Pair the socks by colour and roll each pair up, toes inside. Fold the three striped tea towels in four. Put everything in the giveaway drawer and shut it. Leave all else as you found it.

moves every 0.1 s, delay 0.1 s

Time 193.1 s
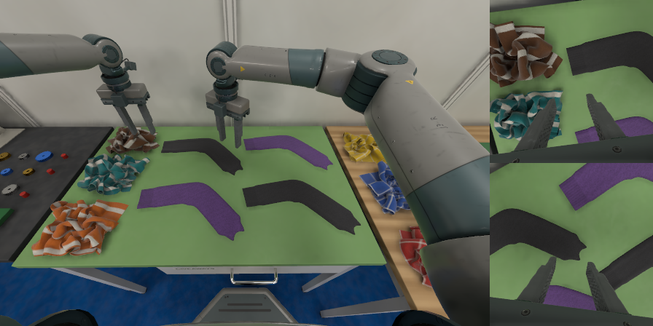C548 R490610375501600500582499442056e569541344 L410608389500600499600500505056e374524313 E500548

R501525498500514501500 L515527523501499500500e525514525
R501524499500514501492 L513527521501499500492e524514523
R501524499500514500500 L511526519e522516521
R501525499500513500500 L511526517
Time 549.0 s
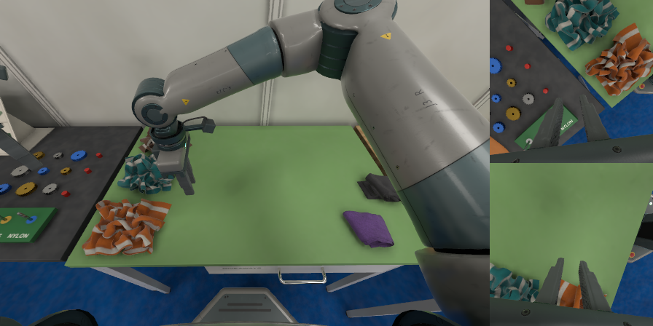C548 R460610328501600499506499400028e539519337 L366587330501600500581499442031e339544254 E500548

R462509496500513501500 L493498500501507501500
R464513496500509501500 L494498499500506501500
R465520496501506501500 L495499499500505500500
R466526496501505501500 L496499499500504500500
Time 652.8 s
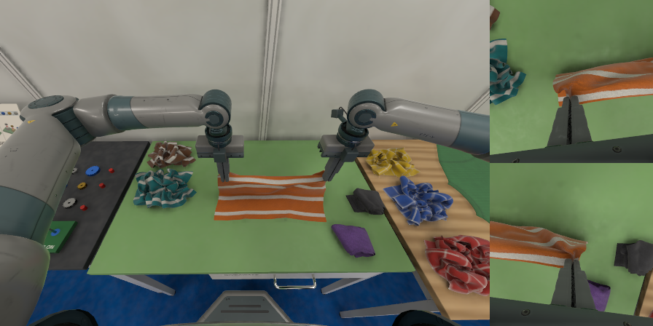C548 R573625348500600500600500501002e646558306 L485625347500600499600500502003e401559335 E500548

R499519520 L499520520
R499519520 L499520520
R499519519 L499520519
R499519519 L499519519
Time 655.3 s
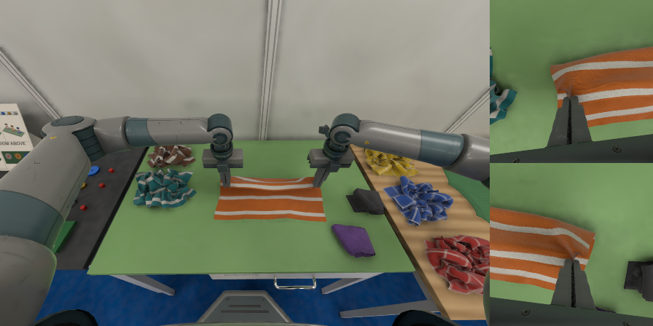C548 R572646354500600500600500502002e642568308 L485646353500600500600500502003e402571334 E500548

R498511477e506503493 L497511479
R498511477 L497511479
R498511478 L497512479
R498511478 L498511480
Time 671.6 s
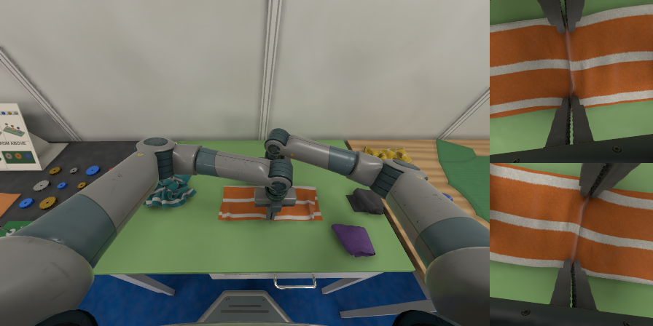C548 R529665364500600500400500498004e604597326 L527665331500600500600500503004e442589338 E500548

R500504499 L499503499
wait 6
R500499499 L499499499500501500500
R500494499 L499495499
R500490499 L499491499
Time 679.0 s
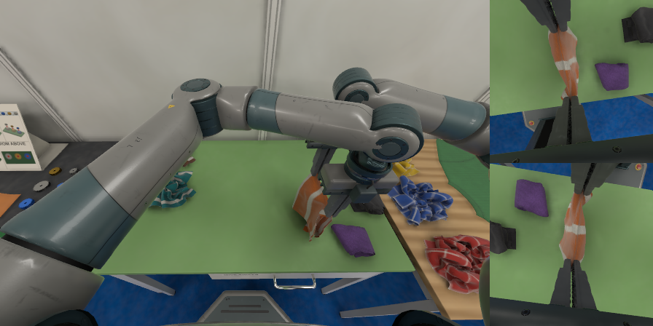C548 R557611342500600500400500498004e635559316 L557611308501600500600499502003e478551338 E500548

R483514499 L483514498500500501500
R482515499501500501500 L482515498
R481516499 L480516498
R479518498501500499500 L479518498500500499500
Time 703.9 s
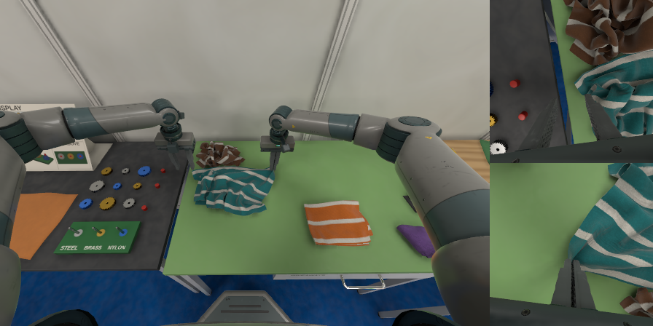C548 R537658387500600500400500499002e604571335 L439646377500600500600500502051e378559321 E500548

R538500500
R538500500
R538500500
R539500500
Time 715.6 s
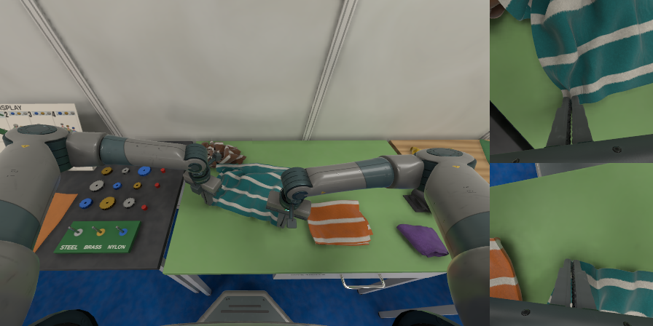C548 R537665324500600500405499531004e620584323 L466665347500600501589500454004e387571327 E500548

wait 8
R500503499
hold
hold
R500502499
L500504499
hold
L500503498
hold
R500503499
hold
hold
R500502499
hold
hold
hold
hold
hold
hold
hold
R500503499
hold
hold
R500502499 L500504499
hold
L500503498
hold
hold
R500503499
hold
R500502499
hold
hold
hold
hold
hold
R500503499
hold
hold
R500502499 L500504499
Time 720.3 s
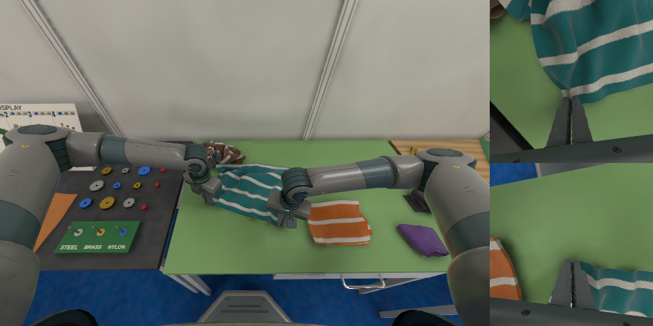C548 R537665324500600501405499531003e620584323 L466665347500600501589500454004e387571327 E500548

hold
L500503498
hold
hold
R500503499
hold
R500502499
hold
hold
hold
hold
hold
R500503499
hold
hold
R500502499
L500504499
hold
L500503498
hold
R500503499
hold
hold
R500502499
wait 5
R500503499
hold
hold
R500502499
hold
hold
R500498499 L500500499
R500494499 L500496499499500501500
R500490500 L500492499
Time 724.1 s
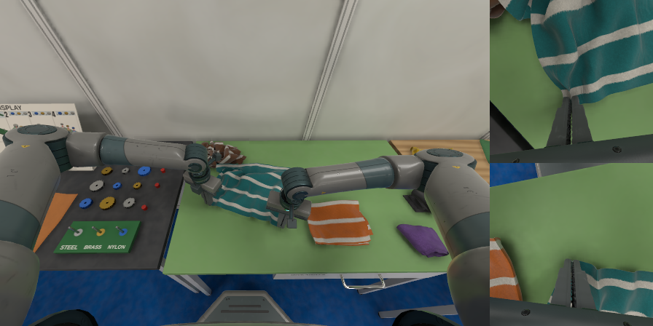C548 R537665324500600500405499531003e620584323 L466665347500600500589500454003e387571326 E500548

R500487500499500499500 L500487499
R500485499 L500484498
R500483499 L499483498500499500500
R500481499500499500500 L499481498500497500500
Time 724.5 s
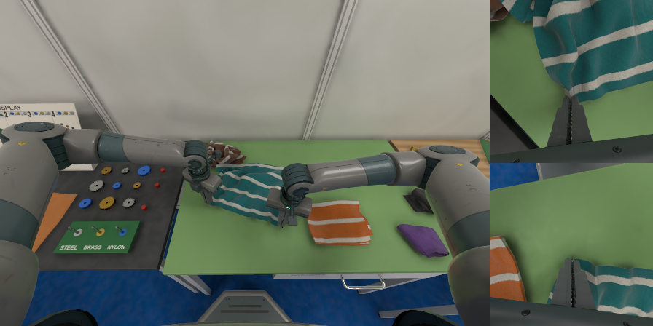C548 R537660324500600499405500531003e620581323 L466661346500600500589500454003e387568327 E500548

R500478501500498500500 L498478498500495500500
R501474501500496500500 L497473497500494500500
R501470502500496500500 L496470495499493500500
R502466503500495500500e502476505 L494466494500493500500
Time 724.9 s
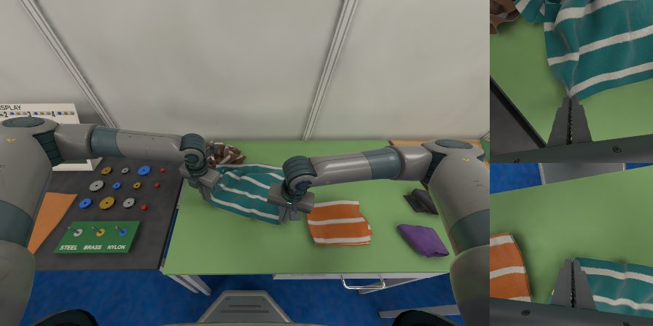C548 R537653324500600499404500528003e621577324 L465653346500600500592500460003e385564326 E500548

R501463505500495500500e502472506 L493463492500493500500
R501461506500495500500 L491460491500493500500
R501459506500495500500 L491459490500493500500e488476494
R502458506500495500500 L490458491500492500500e490475494
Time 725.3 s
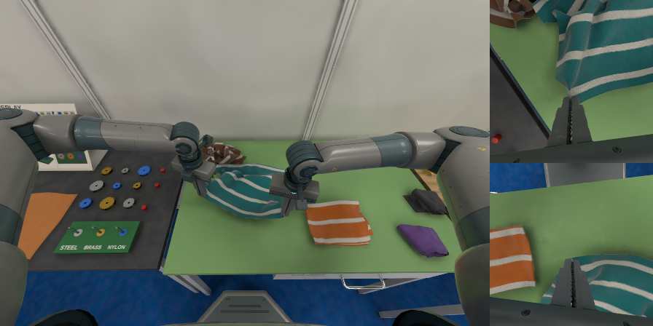C548 R537641326500600500403500522003e622568326 L462641343500600500594500467003e381558324 E500548

R502458506500496500500 L490458490500492500500e490473494
R502459506500496500500 L492458491499493500500
R501460506500495500500 L492460491499493500500
R501461505500495499500 L493461492499493500500
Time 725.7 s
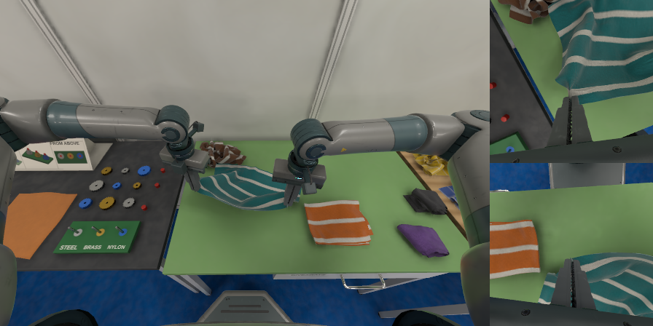C548 R538629328500600500402500518003e622561327 L460629341500600500597500474003e378551322 E500548

R501462505500495499500 L493462492500493500500
R501463505500496500500 L493463493500493500500
R501463504500496500500 L494464492500494500500
R501463504500496500500e499474500 L495464493500494500500
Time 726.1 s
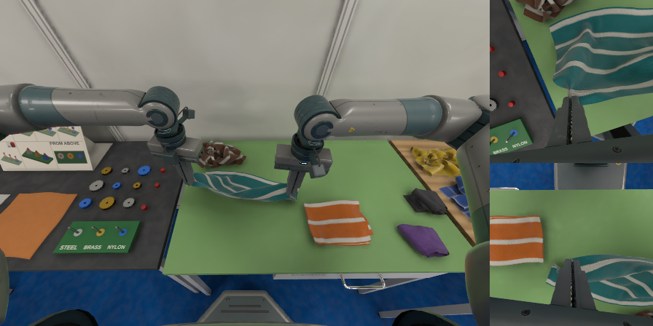C548 R538616330500600500401500513003e622551327 L457616339500600500598499483003e375543319 E500548

R501463504500495500500 L495464493500494501500
R501464505500495500500 L495463493500494501500
R501464505500495500500 L494463493500494500500
R501464505500496500500 L495464493500494500500
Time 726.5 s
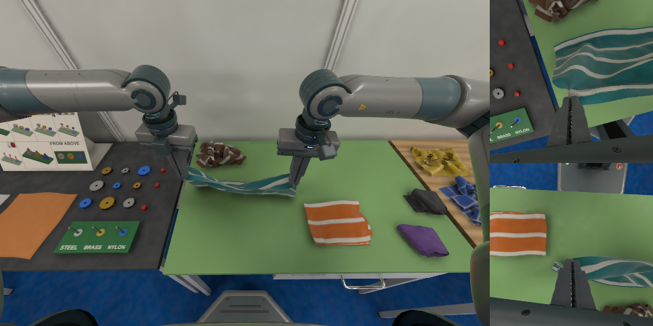C548 R538604332500600500400500507003e622544327 L456605337500600500599500489003e373536317 E500548

R501464504500496500500 L495464493500494500500
R500463504500496500500 L495464493499493500500
R501464504500495500500 L495464493499493500500e498478492
R500463504500495500500 L495464494500493500500
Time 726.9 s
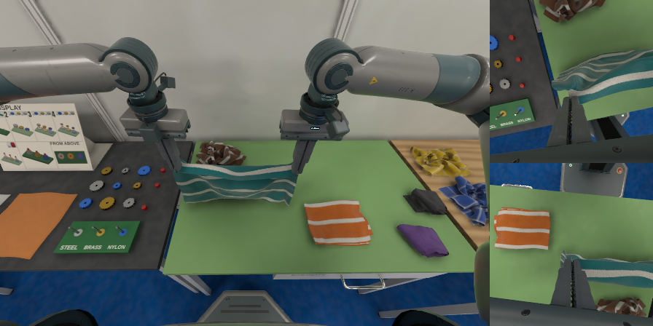C548 R538593334500600500400500503003e622537327 L454593335500600499600500496003e372530314 E500548

R501466504500496499500 L496466494500494500500
R500474503500497500500 L497474495
hold
hold
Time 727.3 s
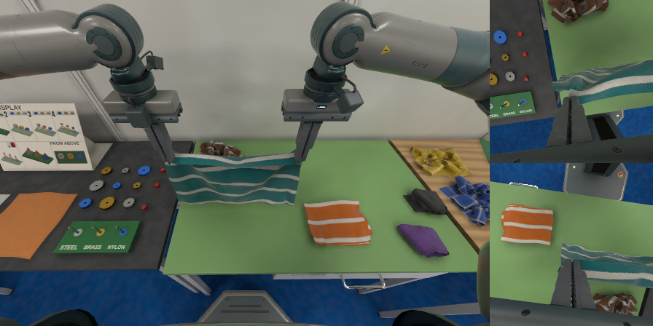C548 R538584336500600500400500499003e621532327 L453584334500600499600500501003e371525312 E500548

hold
hold
hold
hold
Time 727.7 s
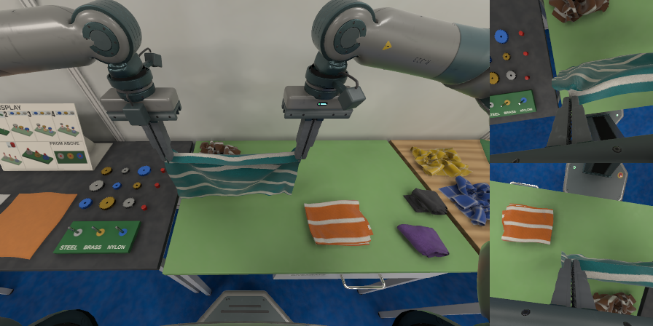C548 R538584336500600499400500499003e621532326 L453584334500600499600500502003e371524312 E500548

hold
hold
hold
hold
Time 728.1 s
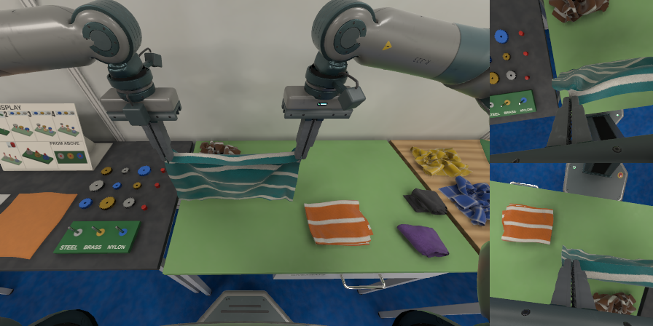C548 R538584336500600500400500499003e621532326 L453584334500600499600500502003e371524312 E500548

hold
hold
hold
hold
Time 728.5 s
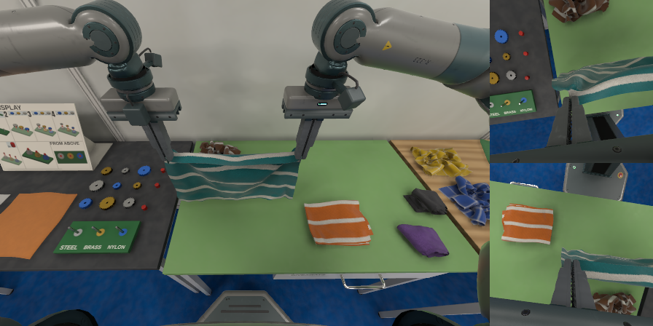C548 R538584336500600499400500499003e621532326 L453584334500600499600500502003e371524312 E500548

hold
hold
hold
hold
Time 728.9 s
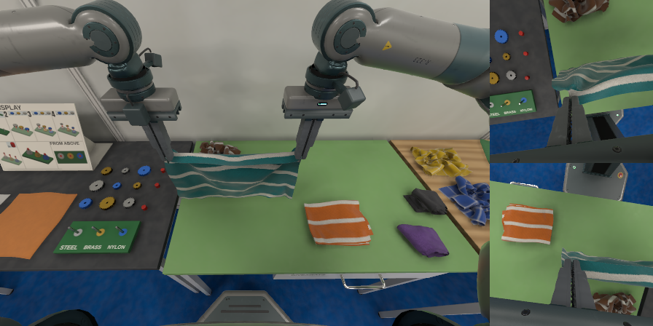C548 R538584336500600499400500499003e621532326 L453584334500600499600500502003e371524312 E500548

hold
hold
hold
hold
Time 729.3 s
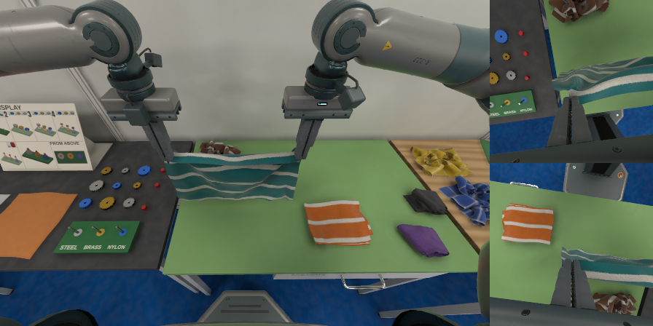C548 R538584336500600499400500499003e621532326 L453584334500600499600500502003e371524312 E500548

hold
hold
hold
hold
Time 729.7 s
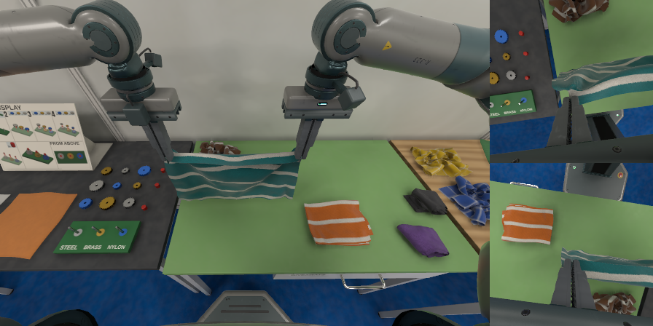C548 R538584336500600499400500499003e621532326 L453584334500600499600500502003e371524312 E500548

hold
R502504491 L502504492
R504509483 L503508484
R505513477 L504512478
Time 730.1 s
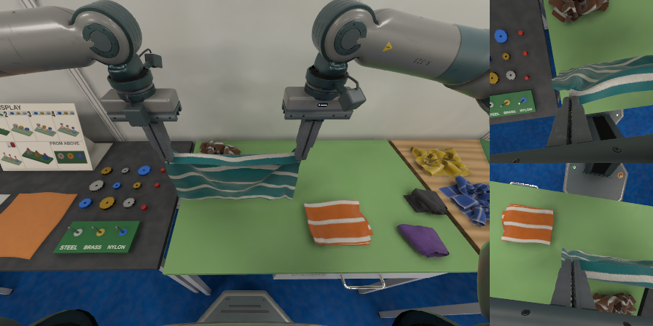C548 R539585334500600500400500499003e622533326 L453585332500600499600500501003e371525312 E500548

R506515476 L504514477501500501500
R505516478 L503515478
R504516480500499500500 L503516480
R502517482 L502516482
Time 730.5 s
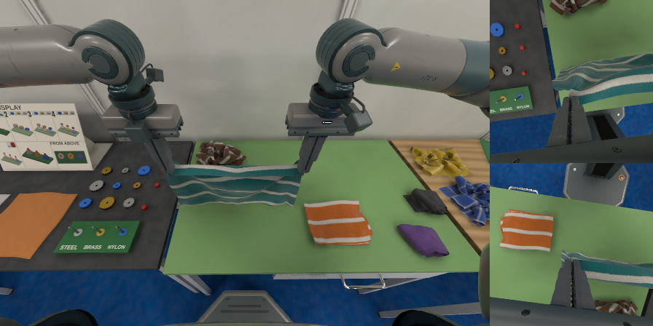C548 R540590327500600500400500499003e624535325 L454590326499600500600501501003e371526313 E500548

R501517483 L501517484
R500518484e501506500 L500517485
R500518486e500509501 L500518486
R500518488e500510501 L500518488
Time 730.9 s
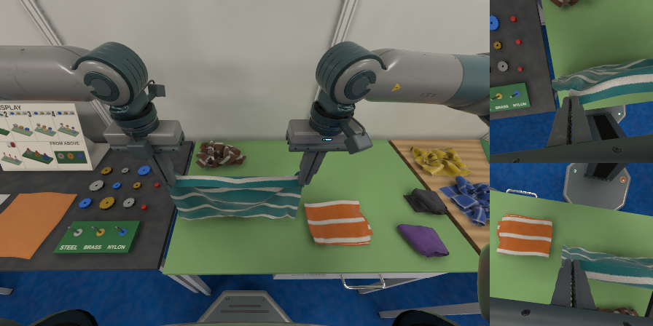C548 R541596322500600500400500498003e624538325 L455596321499600500600501501003e371529313 E500548

R500518491 L501518491
R501517497 L501517496
R500516502 L501516502
R500515508 L500515508
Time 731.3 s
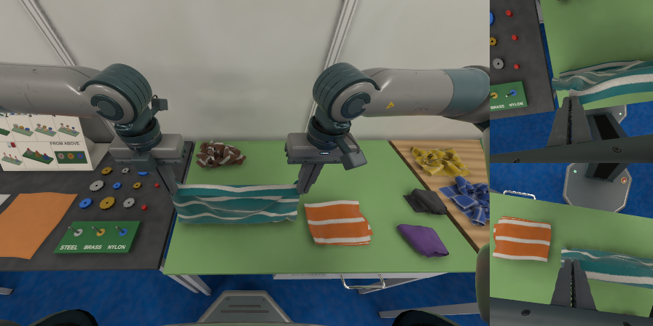C548 R541602321500600500400500498003e625542325 L455602319499600500600501502003e371532314 E500548

R500515512 L500515513
R500514517501500500500 L500514517
R500514519 L500514519
R500515521 L500514521
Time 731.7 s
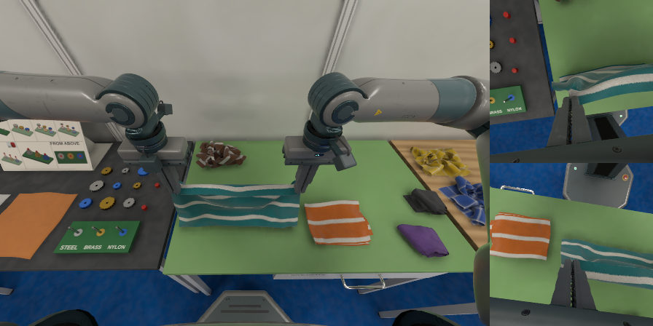C548 R541607326500600500400500498003e625546326 L455607325499600500600501502003e371536315 E500548

R500515521 L500516521
R500516521 L499516521
R500517521 L499517521
R500519521 L500518521e502510504
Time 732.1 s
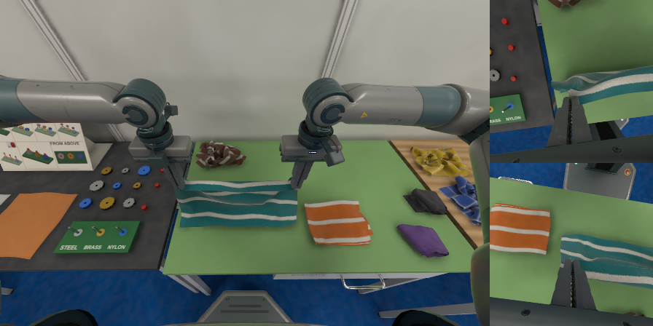C548 R540612333500600500400500498003e624550326 L454612331499600499600501502003e372540316 E500548

R500520522 L500519522e504511505
R500520523 L500520523e504510505
R500520524 L500521524
R500521524e497511502 L500521524
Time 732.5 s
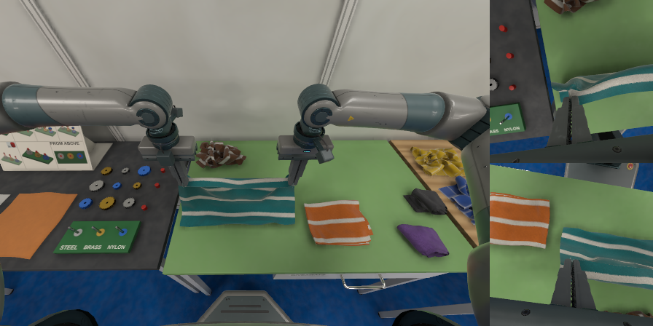C548 R540618340500600500400500498003e624554326 L454618339499600499600501502003e373543317 E500548

R500521523 L500521523
R500521523 L500520522
R500521521 L500520522
R500520521 L500520521
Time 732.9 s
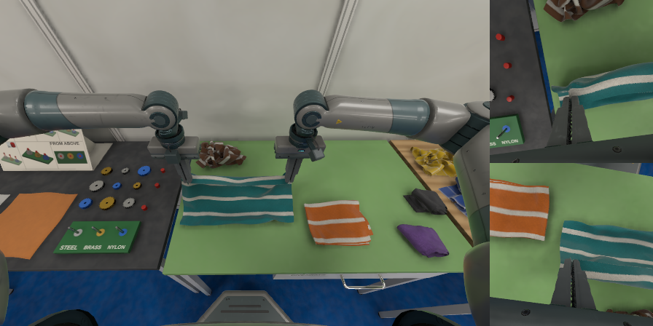C548 R540626348500600500400500498003e622557327 L454625347499600500600501502003e375547319 E500548

R500519520 L500519520
R500518520 L500519520
R500518519 L500518519
R500518519 L499518518
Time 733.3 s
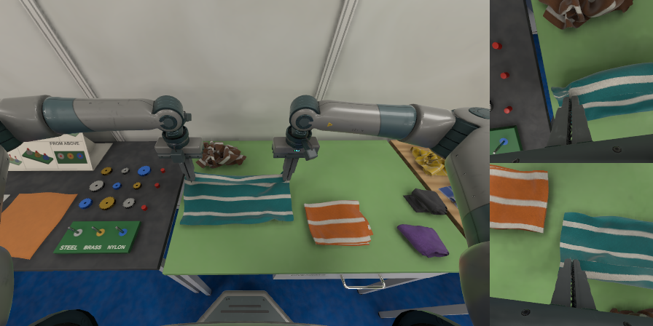C548 R540632355500600500400500498003e620561328 L454632353499600499600501502003e377551321 E500548

R500518518 L499518518
R500518517 L500518517
R500518517 L501517517
R500517517 L500517517
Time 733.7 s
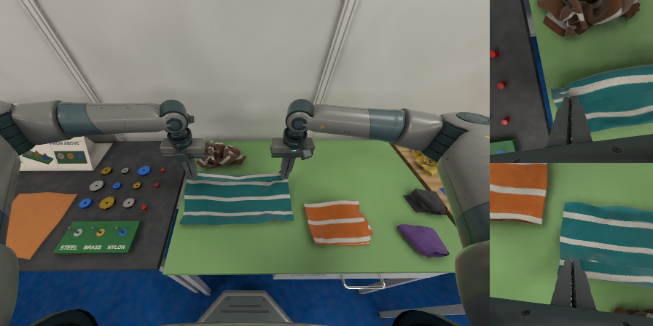C548 R540638361500600500400500498003e618564329 L454638359500600500600500502003e379554323 E500548

R500516516 L500516516
R500511511 L500511511
L500506506
hold
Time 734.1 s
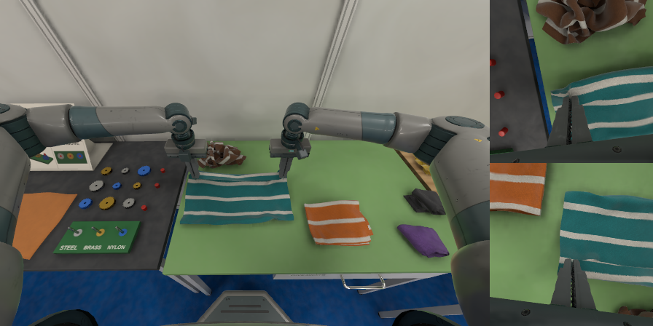C548 R540642365500600500400500498003e617566329 L454642363499600500600501502003e381557324 E500548

hold
hold
R500496509 L500495509
R500492519 L500492519
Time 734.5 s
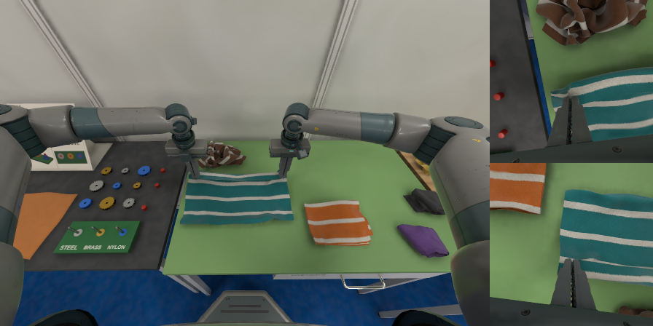C548 R540642366500600500400500498003e616566330 L454642364499600500600501502003e381557324 E500548

R500489527 L500488527e511493508
R500487529 L500487529e513493509
R500486527 L500485527e513492509
R500485525 L500484525501499499500e512493508
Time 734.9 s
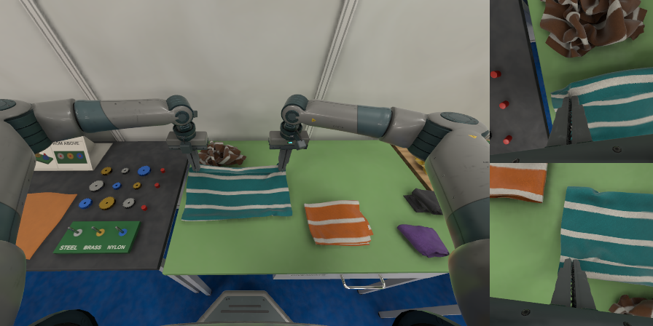C548 R540639374500600500400500498003e613564331 L454639373500600500600500502003e384555326 E500548

R500484522 L500483522
R500482521 L499483520
R500482519501501500500 L500482518
R500481518 L500481517
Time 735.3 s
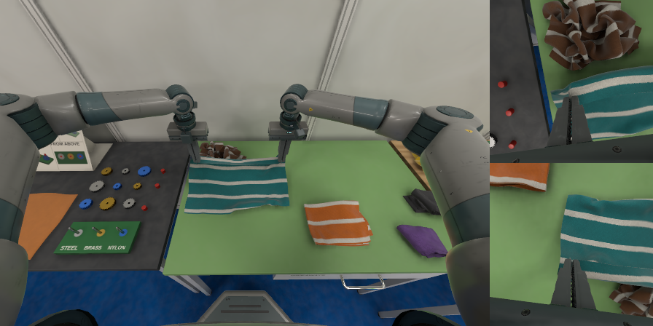C548 R540634382500600500400500498003e610562333 L453635380501600500600499503003e387553328 E500548

R500480516 L500479516
R500479515 L500479515
R500478512 L500478513
R500479510 L500479511500500501500
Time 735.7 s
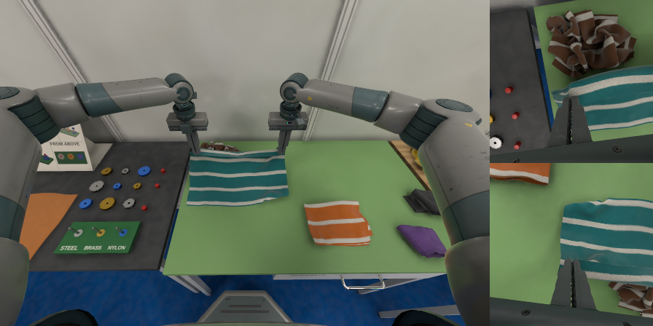C548 R539628387500600500400500499003e608558335 L453628385501600500600499503003e389550329 E500548

R500484507 L500484507
R500490503 L500490503
hold
hold
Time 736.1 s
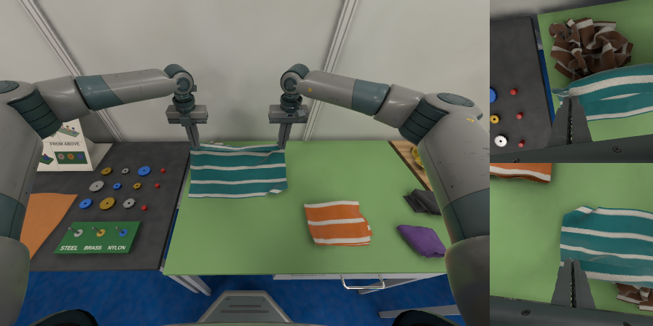C548 R539625389500600501400500499003e606556335 L453624387500600500600500502003e390548330 E500548

hold
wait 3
R501488490 L500488490
R501476481499500500500 L500477481
R501467473 L501467473
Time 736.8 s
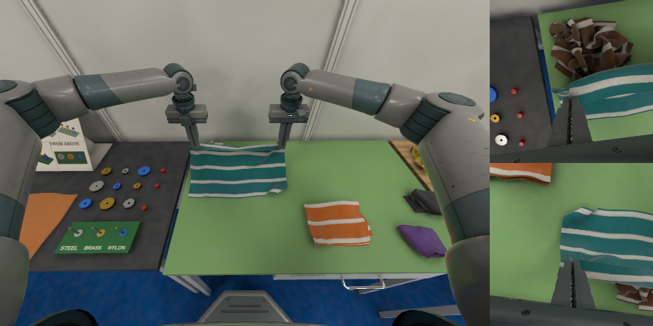C548 R539623387500600501400500499003e607556335 L453623386500600500600500502003e390548329 E500548

R501464469 L501464469e488479491
R501465469e511481494 L500465469e492484494
R500466470499499500500 L500466470499501500500e488481490
R501467471 L500468470
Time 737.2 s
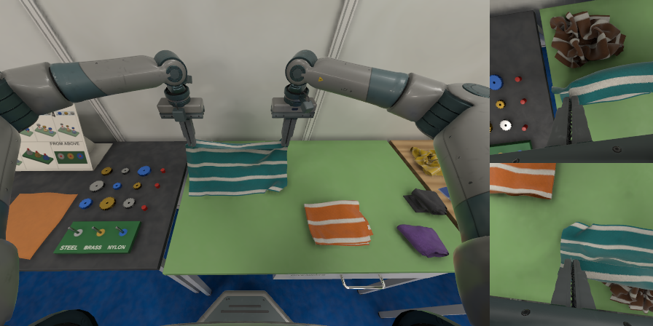C548 R540610378500600500400500498003e612549333 L454611376500600501600500502003e384540326 E500548

R501468470 L500468470
R500468470 L501468470
R501467471 L501467471
R501467472 L501467472
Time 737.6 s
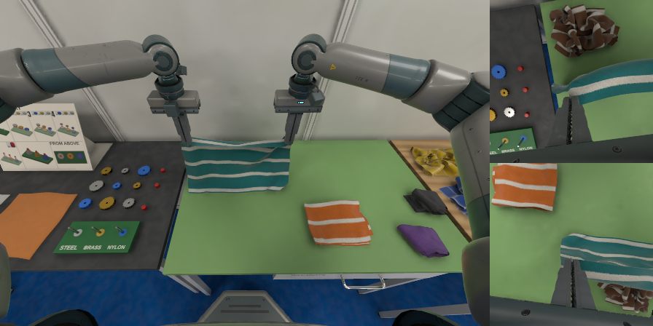C548 R540600369500600500400500498003e615543331 L454600367500600500600500501003e381534322 E500548

R501467472 L500467472
R500468472 L500469472
R500472472 L500471472
R500477471 L500477471e494487492
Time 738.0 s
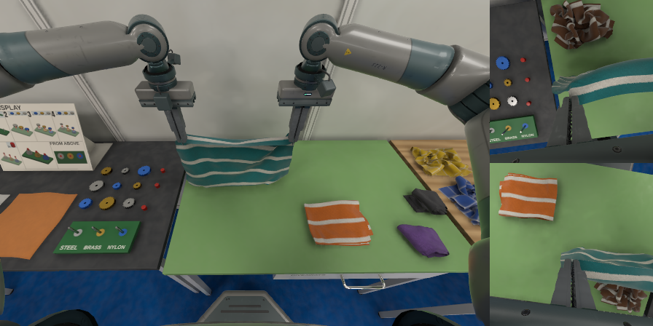C548 R540590360500600500400500498003e618538329 L454590358500600500600500501003e378530319 E500548

R501483470 L501483470e494488492
R501490467 L501490467
R501495464 L501495465
R501499460 L501499461
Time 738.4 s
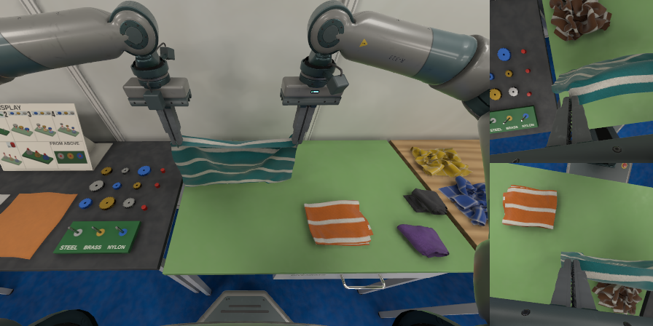C548 R540586350500600500400500498003e620535327 L454586349500600500600500501003e376526316 E500548

R500501458e509497494 L501501458
R501503457e508497494 L500503457
R501504457e506498495 L500504457
R501504459e506500496 L500505459
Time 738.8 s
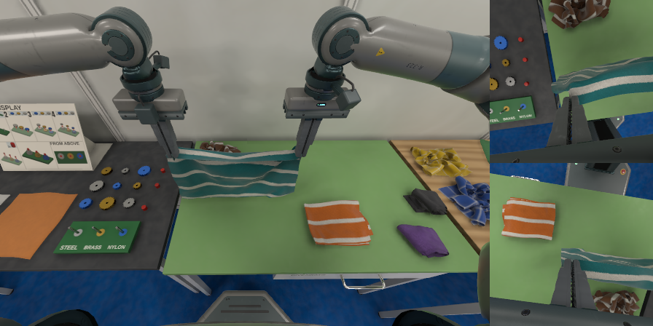C548 R540587337500600500400500498003e623534325 L454587336500600500600500501003e373526314 E500548

R501505462e504500497 L501505462
R501506465e504499497 L501506465
R500508468e504500498 L501507468
R500510470e503502499 L500510470
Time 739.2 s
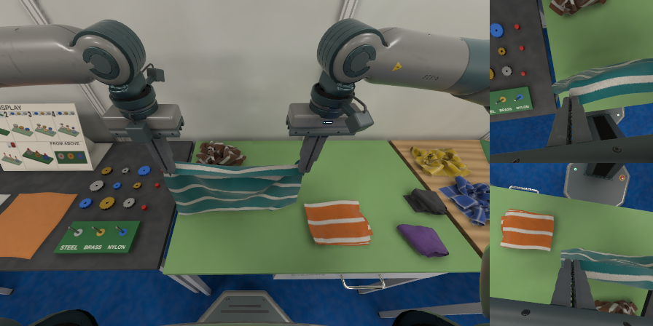C548 R541589326500600500400500498003e624533324 L455589325500600500600500501003e371525312 E500548

R500511472e500506501 L500511471
R500513474e501509502 L500513473500500499500
R501514477e499510502 L501514476
R501515481e501508501 L501515482
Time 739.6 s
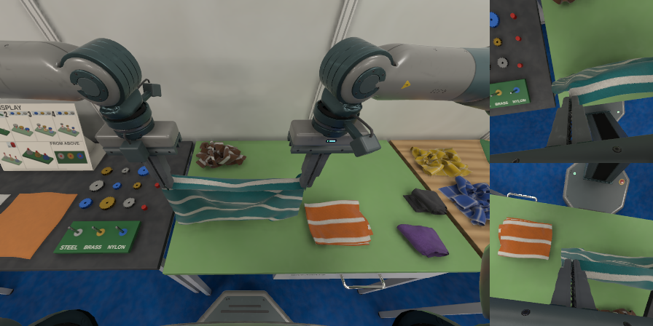C548 R541594318500600500400500498003e624535325 L455594316500600500600500502003e370526312 E500548

R500515486 L500515487
R500514495 L500514495
R500513503 L500513503
R500513512 L500513512
